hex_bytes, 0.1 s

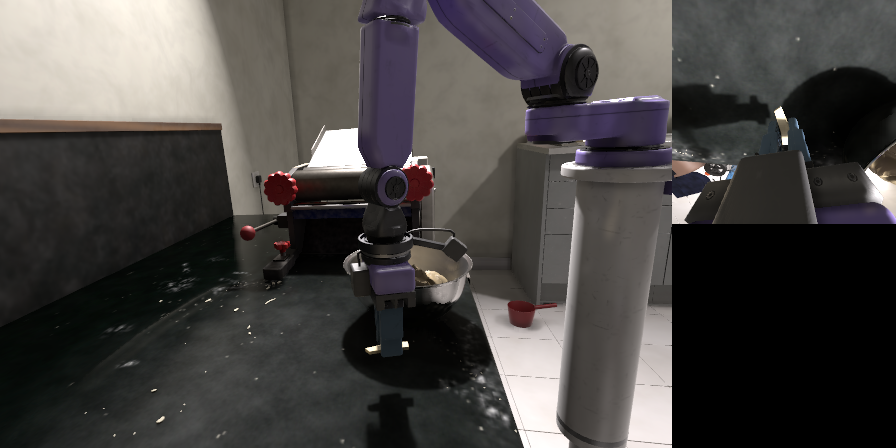R 52 283 443, -1 100 0, -10 0 100, 15. Camera 346, -2 24 97, 100 8 0

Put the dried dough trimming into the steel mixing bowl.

7EB8146F280E7E97BCDB8
